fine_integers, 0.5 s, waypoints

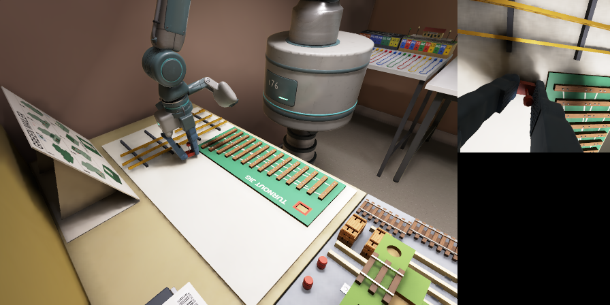R 522 42 710, -16 0 -99, -99 0 16, 22. Base. Camera 744 575 1126, -43 -67 -60, -83 56 -2
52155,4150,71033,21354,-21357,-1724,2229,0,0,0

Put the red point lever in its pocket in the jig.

50498,8868,74033,18836,-23750,-2007,1937,24,-9,-1
